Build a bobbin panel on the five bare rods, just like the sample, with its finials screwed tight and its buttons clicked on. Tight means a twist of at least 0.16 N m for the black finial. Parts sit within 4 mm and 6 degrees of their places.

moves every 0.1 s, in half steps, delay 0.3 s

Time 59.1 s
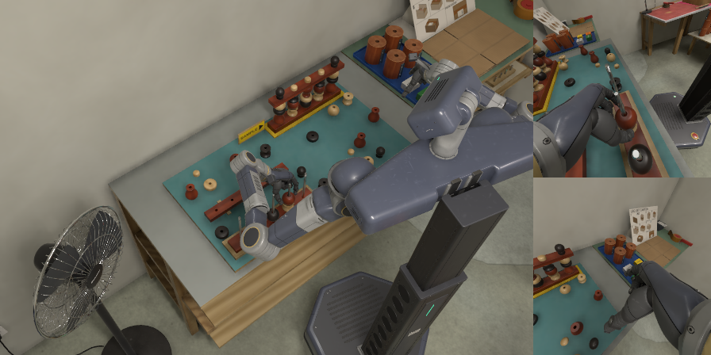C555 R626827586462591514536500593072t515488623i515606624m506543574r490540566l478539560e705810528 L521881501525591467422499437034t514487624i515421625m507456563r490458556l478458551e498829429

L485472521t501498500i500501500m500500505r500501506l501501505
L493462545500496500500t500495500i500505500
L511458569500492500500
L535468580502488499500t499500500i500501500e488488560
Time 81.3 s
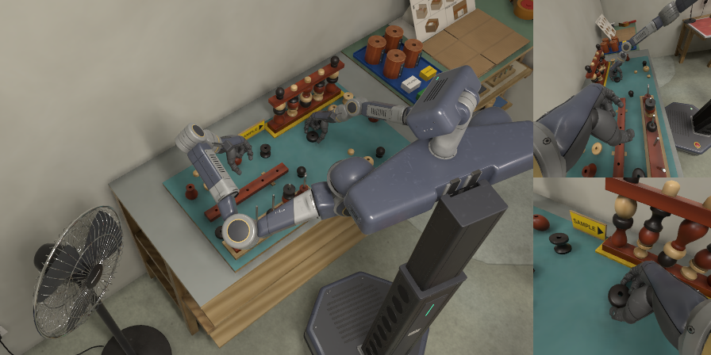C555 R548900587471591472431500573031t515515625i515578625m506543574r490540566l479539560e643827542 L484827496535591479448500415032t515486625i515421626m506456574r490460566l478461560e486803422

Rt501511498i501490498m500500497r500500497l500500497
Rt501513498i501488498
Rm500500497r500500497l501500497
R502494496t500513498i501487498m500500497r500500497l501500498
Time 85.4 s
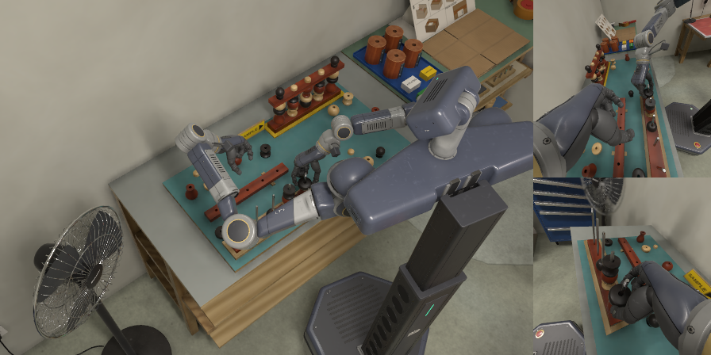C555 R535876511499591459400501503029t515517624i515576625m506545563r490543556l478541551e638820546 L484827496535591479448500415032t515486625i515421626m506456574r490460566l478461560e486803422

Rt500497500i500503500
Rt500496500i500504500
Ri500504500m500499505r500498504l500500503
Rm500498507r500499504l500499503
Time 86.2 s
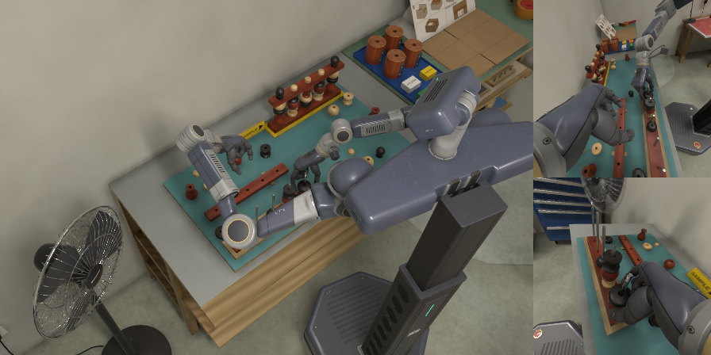C555 R535878511499591459400500503037t514511624i515582625m506543569r490541560l478540555e638820546 L484827496535591479448500415032t515486625i515421626m506456574r490460566l478461560e486803422

R530488573500528500500r500500502e546488513
R534500587500534500500
R535506589500536500500r500500502l501500501
R534510587500536500500
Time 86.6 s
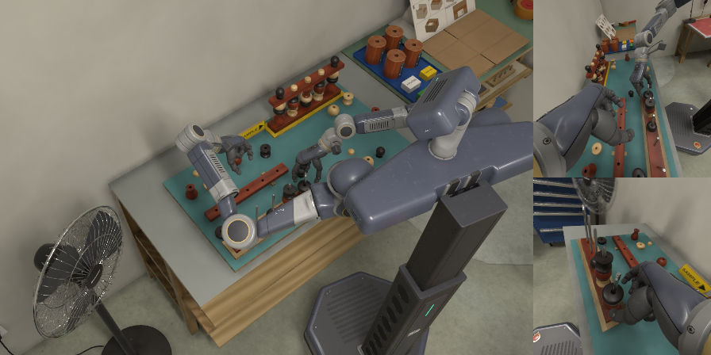C555 R539874522493591459401500517039t514510624i515584625m506543574r490541564l478540558e646818548 L484827496535591479448500415032t515486625i515421626m506456574r490460566l478461560e486803422

R534512587500536500500e538502497
R534512587502536499500l500499501e534500497
R535512589502536499500e530502495
R534514590500536500500e525506494
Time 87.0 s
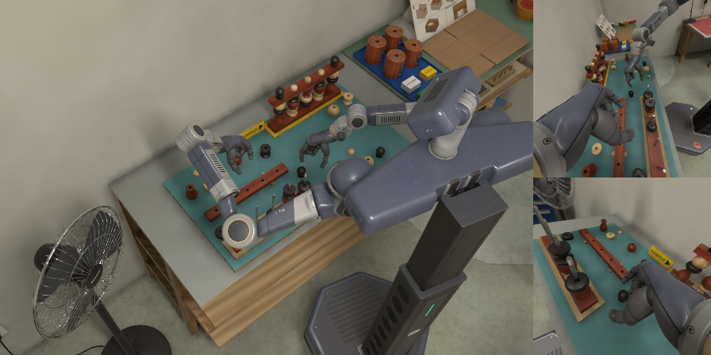C555 R545876540484591462408500540040t514509624i515584625m506543574r490541566l479540559e656819548 L484827497535591479448500415032t515486625i515421626m506456574r490460566l478461560e486803422

R533512588501536502500e519508493
R534512587500536500500e515506493
R534512587500536500500e508506495
R533512586502536499500e504508495
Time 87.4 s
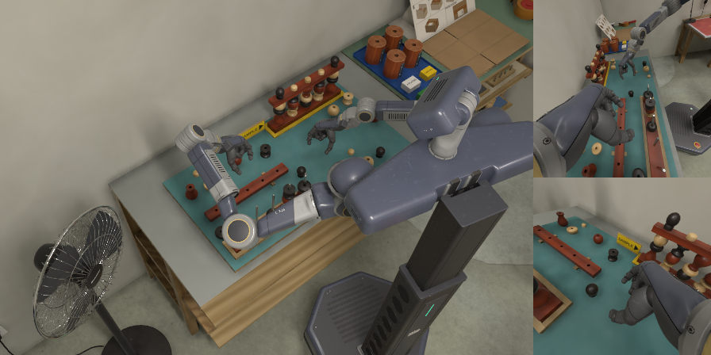C555 R552879563473591469425500567040t514509624i515584625m506543574r490541566l479539560e663820547 L484827496535591479448500415032t515486625i515421626m506456574r490460566l478461560e486803422

R534512587502534499500e498508497
R534512587500534500500e493506497
R532512587501536502500e487504499
R532514587503536501500e482502502
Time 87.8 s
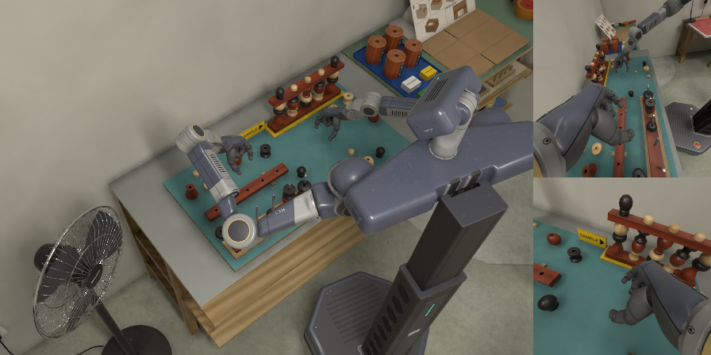C555 R558882580467591476444501583040t514509624i515584625m506543574r490541566l479539560e664822546 L484827496535591479448500415032t515486625i515421626m506456574r490460566l478461560e486803422

R533514586502536499500
R532512584500536500500
R529512579500534500500
R523510561502526499500
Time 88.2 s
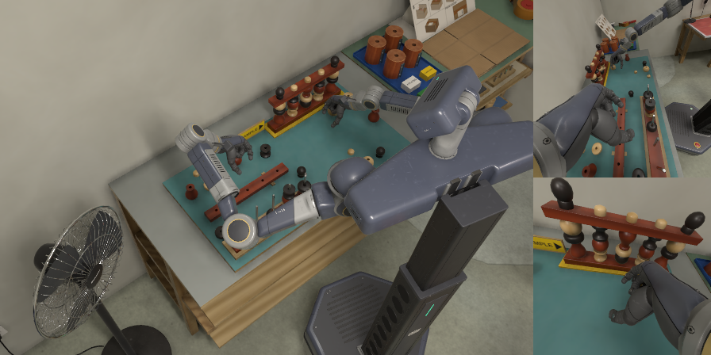C555 R565885601461591486468500595040t514509624i515584625m506543574r490541566l479539560e661822546 L484827496535591479448500415032t515486625i515421626m506456574r490460566l478461560e486803422

R517508541502518499500
R512506523503510501500
R508506512503506501500
R505504504
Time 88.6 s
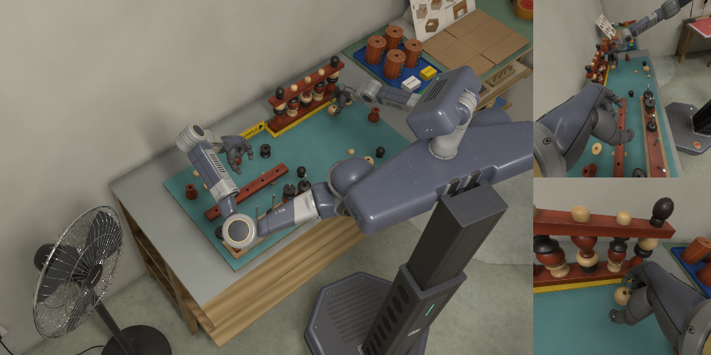C555 R570888618459591496491501600040t514509624i515584625m506543574r490541566l479539560e654822546 L484827497535591479448500415032t515486625i515421626m506456574r490460566l478461560e486803422

R503500501500500500500
hold
hold
hold
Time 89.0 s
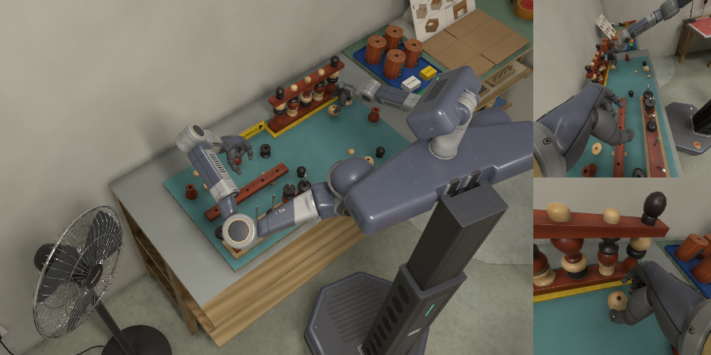C555 R571890620459591498494500600040t514509624i515584625m506543574r490541566l479539560e653822546 L484827496535591479448500415032t515486625i515421626m506456574r490460566l478461560e486803422

hold
R503518498
R503538498t500504500i500496500
R502540496t500505500i500495500e476506496
R503530498i500495500
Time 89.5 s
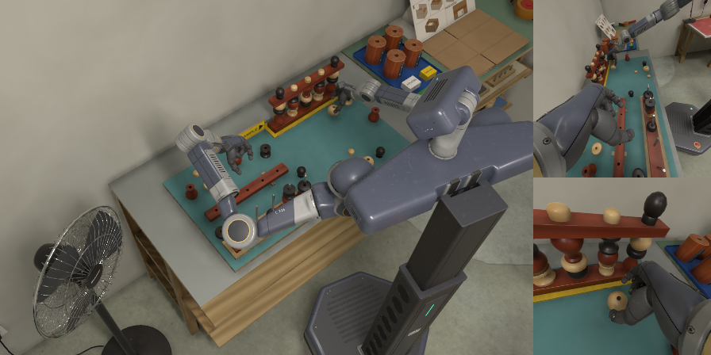C555 R571891620459591497494500600040t514509624i515584625m506543574r490541566l479539560e652823546 L484827496535591479448500415032t515486625i515421626m506456574r490460566l478461560e486803422

R503516498t500504500i500495500
R503508498t500504500i500495500
Ri500495500
Rt500504500i500495500
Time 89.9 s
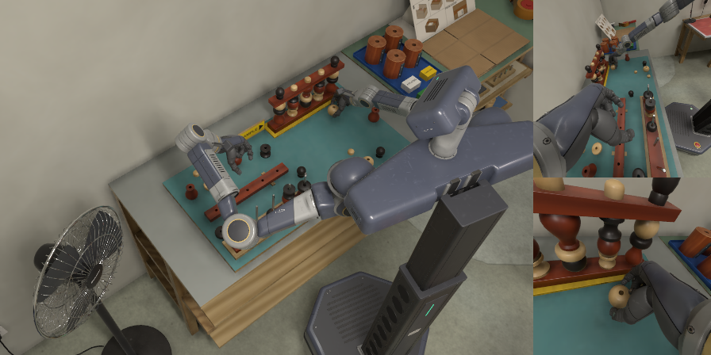C555 R571898620459591497494500600032t514514624i515578625m506543574r490541566l479539560e649824545 L484827496535591479448500415032t515486625i515421626m506456574r490460566l478461560e486803422

Rt501501500i501498500
Rt501506500i501494499m500500499r500500498l500501499
Rt501511499i501489498m500500497r500500497l501500497
Rt501513498i501487497l501500497
R501494494t501514498i501486498m500500497r500500497l501501497
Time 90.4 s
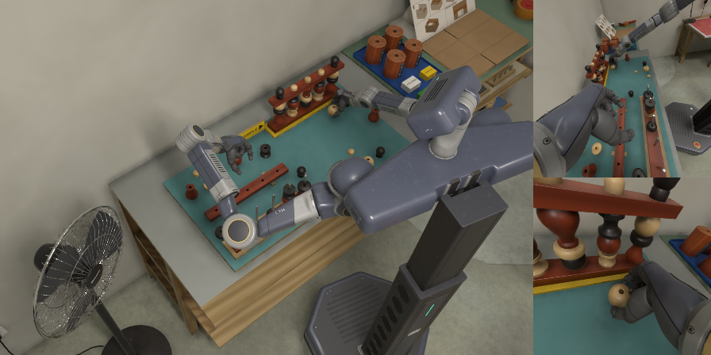C555 R571899620459591497494500600028t515516624i515574626m506543574r490541566l479539560e649824545 L484827496535591479448500415032t515486625i515421626m506456574r490460566l478461560e486803422

R499478487500498500500m500500497r500500497l501500497
R494458473500494500500m500500497r500500497l500500498
R485446448500490500500m500500497r500500497l500500498
R478446424500484500500e545498500
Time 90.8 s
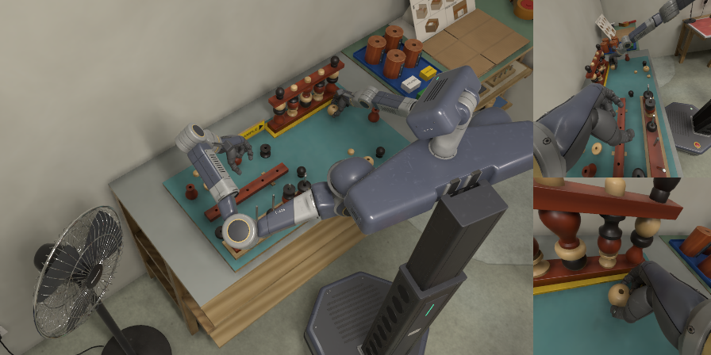C555 R571897619459591497493500600026t515517624i515573626m506543570r490541562l479540556e650824545 L484827497535591479448500415032t515486625i515421626m506456574r490460566l478461560e486803422

R475450412500482500500i502487497m500500497r500501497l500501498e538498497
R472452408498482501500e528500496
R470456408498480501500e519500497
R470460408500480500500t500514498m500501498r499501498l500501498e513498499
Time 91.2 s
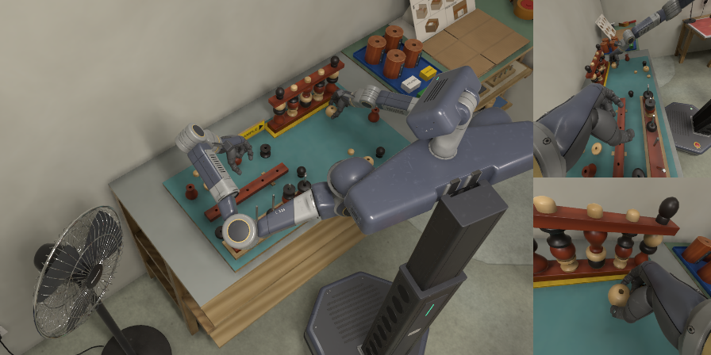C555 R566885604460591493483500598026t515517624i515573626m506543566r491541559l479540553e660824545 L484827496535591479448500415032t515486625i515421626m506456574r490460566l478461560e486803422

R471458407500480500500
R472458408497480499500
R471458410497480499500
R470458408500480500500e491490508
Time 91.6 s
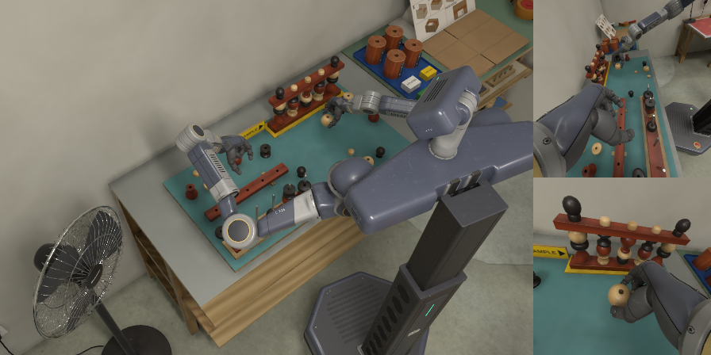C555 R558875581462591487467500594027t514517624i515573625m506544563r490542556l478541551e664824544 L484827496535591479448500415032t515486625i515421626m506456574r490460566l478461560e486803422

R471458407500480500500e486488511
R471458410498480501500e480490510
R470458408498480501500e473490510
R471456410500480500500e469488510
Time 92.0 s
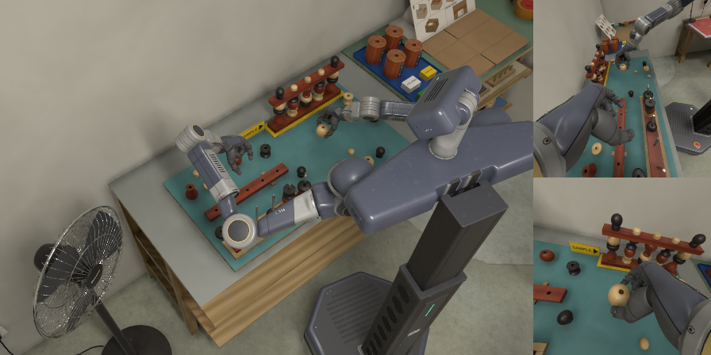C555 R552867563464591482455500589027t514517624i515573625m506544563r490542556l478541551e662823545 L484827496535591479448500415032t515486625i515421626m506456574r490460566l478461560e486803422

R472456408500480500500e463488512
R470458408498480501500e457486511
R470460408498480501500e452484510
R472460408500480500500e445484507
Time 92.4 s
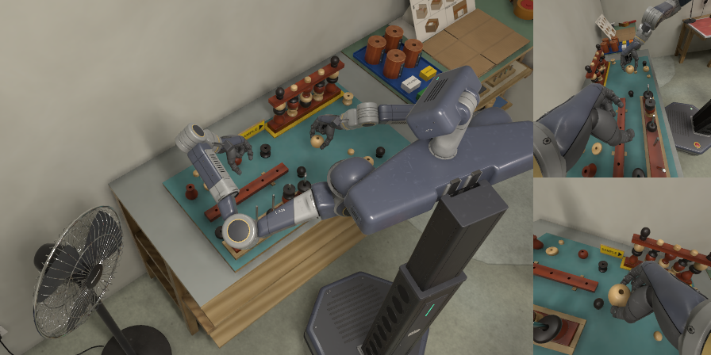C555 R544856539468591476440500580027t514517624i515573625m506544563r490542556l478541551e655820547 L484827496535591479448500415032t515486625i515421626m506456574r490460566l478461560e486803422

R473466410500482500500t502514498m500501499r500501500e443486503
R472474416498482501500e445488500
R481490436498486501500
R490504462500492500500
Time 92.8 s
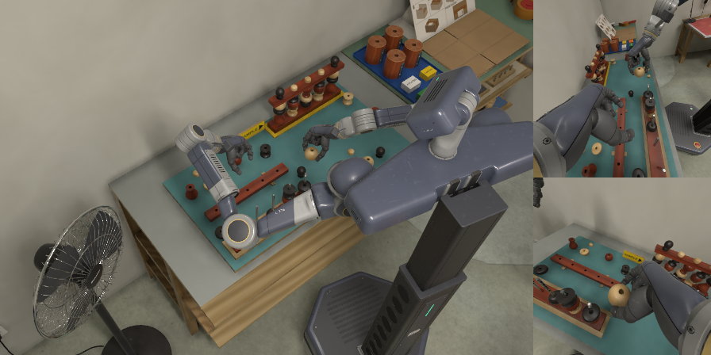C555 R538848519471591471429500570027t515517624i515573625m506545563r490542556l478541551e644817549 L484827496535591479448500415032t515486625i515421626m506456574r490460566l478461560e486803423

R498510482
R503510493
hold
R503502501
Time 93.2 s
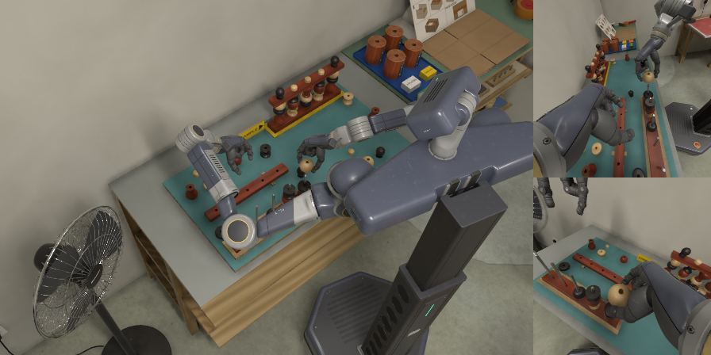C555 R535849512473591469425501566027t515517624i515573625m506545562r490543556l478541551e637817548 L484827496535591479448500415032t515486625i515421626m506456574r490460566l478461560e486803423

hold
hold
R502508499
R502516499
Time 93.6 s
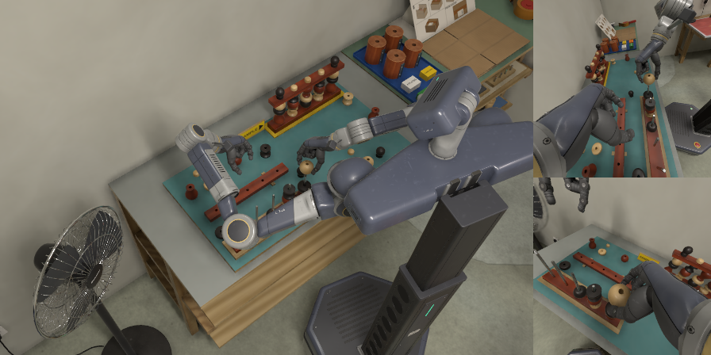C555 R535850512473591469425501567027t515517624i515573625m506545562r490543556l478541551e638818547 L484827496535591479448500415032t515486625i515421626m506456574r490460566l478461560e486803423

R503520501499500498500
R503522501
R503530498e505508497
R503540498
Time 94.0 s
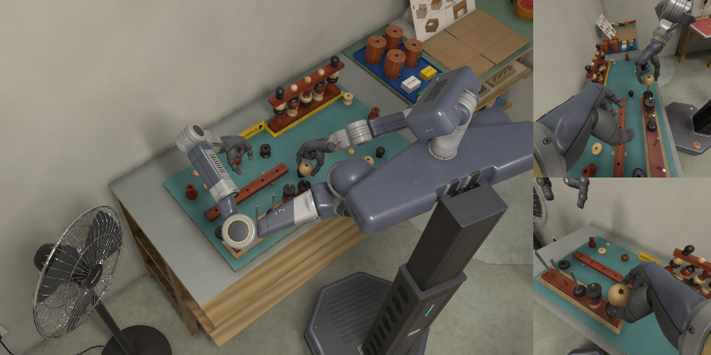C555 R535854512474591469425502567027t515517624i515573625m506545562r490543556l478541551e638819546 L484827496535591479448500415032t515486625i515421626m506456574r490460566l478461560e486803423

R502552499
R502560499
R504552500
R504534500t501511498i501491498e505510492
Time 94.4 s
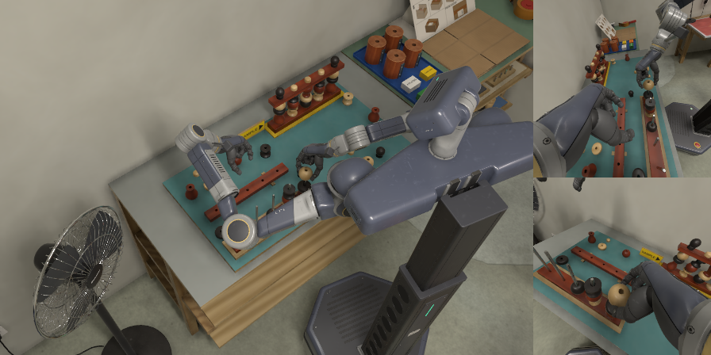C555 R535862512474591468425502566027t515517624i515573625m506545562r490543556l478541551e640823544 L484827496535591479448500415032t515486625i515421626m506456574r490460566l478461560e486803423

R502518499t500504500i500497500
Rt500499500i500501500
R503502498t500497500i500502500
Rt500497500i500503500
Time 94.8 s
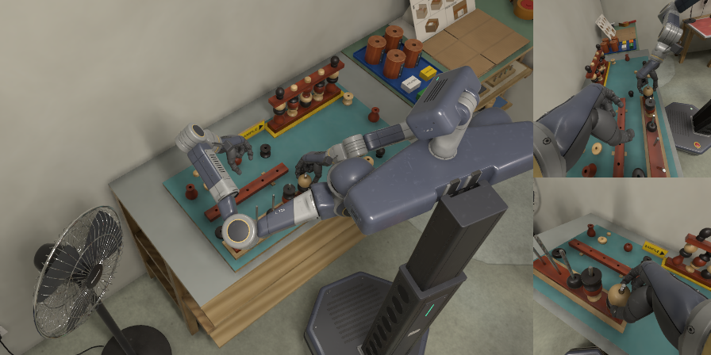C555 R535871512474591468425502567028t515517624i515574625m506545562r490543556l478541551e641827542 L484827496535591479448500415032t515486625i515421626m506456574r490460566l478461560e486803423

Rt500496500i500504500
Ri500506500m500499505r500499502l500500503
Rm500498507r500498506l500499503
R503498501m500498507r500498506l501498506
